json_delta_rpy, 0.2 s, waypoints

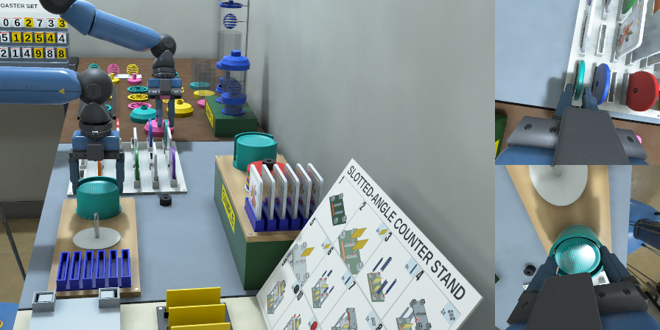R 410 -227 60, 0 0 -100, -100 4 0, 84. L 586 197 69, 0 -50 -87, -100 0 0, 22. Base. Camera 463 -1539 630, 19 91 -37, 98 -19 5

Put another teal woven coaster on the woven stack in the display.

{"right": {"position": {"x": -0.7, "y": 0.4, "z": -4.3}, "rotation": {"roll": 0.0, "pitch": -0.1, "yaw": 0.0}, "grip": 0.99}, "left": {"position": {"x": 0.2, "y": 0.0, "z": -5.4}, "grip": 0.00}, "base": {"forward": 0.1, "left": 0.0, "turn_left": 0.0}}
